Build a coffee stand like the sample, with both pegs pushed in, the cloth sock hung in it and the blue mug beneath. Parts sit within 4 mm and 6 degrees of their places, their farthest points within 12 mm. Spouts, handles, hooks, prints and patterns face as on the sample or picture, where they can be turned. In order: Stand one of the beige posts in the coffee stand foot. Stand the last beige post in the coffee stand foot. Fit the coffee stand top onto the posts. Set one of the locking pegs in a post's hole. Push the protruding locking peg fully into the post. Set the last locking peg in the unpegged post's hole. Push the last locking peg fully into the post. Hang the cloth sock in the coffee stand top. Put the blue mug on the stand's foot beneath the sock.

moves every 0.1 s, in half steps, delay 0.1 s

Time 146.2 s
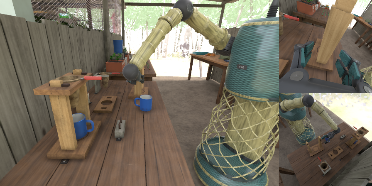C521 R491565481509551585599500489073e560459487

R463508478461496502500
R459512479461496502494
R447522480462496503500
R437534477461496505493
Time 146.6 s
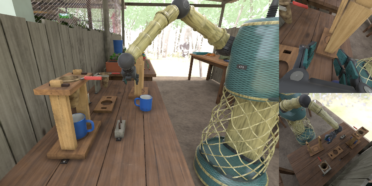C521 R482567476506573568600499492059e556458498

R440540478460496503500
R448538482461496502495
R456536486461496502500
R459532486461498505500
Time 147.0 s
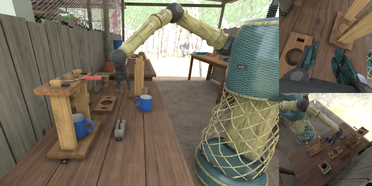C521 R470575471504589545600498495046e551464509

R460532487461498505500
R462532489460496503500
R462532489460496503500
R461532492462496503500
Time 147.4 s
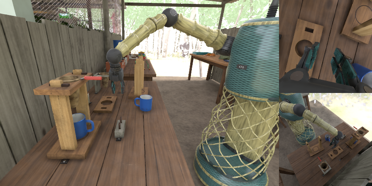C521 R462581469501598521600499498046e546470522

R465534494470498503500
R469530496477498503500
R483520498486498501500
hold
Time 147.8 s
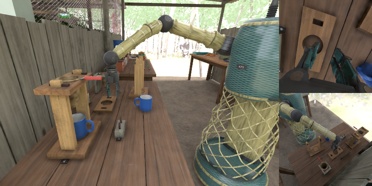C521 R455588467500600500600500500046e543477530

hold
hold
R502518499
R500536497
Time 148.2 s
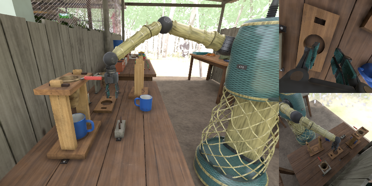C521 R455589467500600500600500500046e543478530

R500548497498500501500
R502548499
R503544500
R499534498
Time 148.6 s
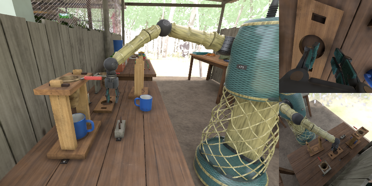C521 R455600467499600499600501500046e541484529

R500520500
hold
hold
R502498499500500500468
